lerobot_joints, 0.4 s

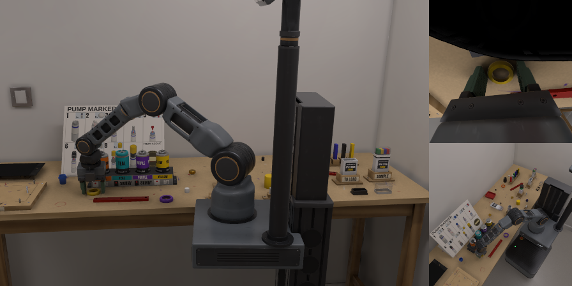R joints 23 49 79 -9 48 67, 565 -241 16, 2 -14 -99, -99 -11 0, 58. Torso joints 492. Base. Camera 131 1247 647, -1 -96 -29, -100 1 1
{"j1.pos": 23.1, "j2.pos": 49.1, "j3.pos": 79.4, "j4.pos": -9.5, "j5.pos": 47.9, "j6.pos": 66.6, "grip.pos": 62, "t1.pos": 491.7, "forward.pos": 0.0, "left.pos": 0.0, "turn_left.pos": 0.0}

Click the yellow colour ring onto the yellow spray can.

{"j1.pos": 23.1, "j2.pos": 49.2, "j3.pos": 79.3, "j4.pos": -9.5, "j5.pos": 48.0, "j6.pos": 66.5, "grip.pos": 43, "t1.pos": 491.7, "forward.pos": 0.1, "left.pos": 0.0, "turn_left.pos": 0.0}
